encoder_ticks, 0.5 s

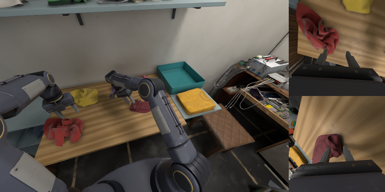R joints -20 69 8 48 -37 100 69, 551 -63 826, -27 -38 -88, 51 72 -47, 40. L joints -34 24 -46 90 -2 69 6, 467 277 940, 0 0 -100, 25 -97 0, 60. Torso joints 409. Base. Camera 50 -21 1422, 65 -19 -73, -28 -96 0
1822,2832,2137,2589,1626,3183,2831,40,1662,2326,1520,3073,2020,2834,2113,60,409,0,0,2048

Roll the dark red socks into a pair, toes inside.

1830,2823,2135,2623,1626,3156,2840,30,1662,2327,1520,3073,2021,2834,2113,60,409,0,0,2048
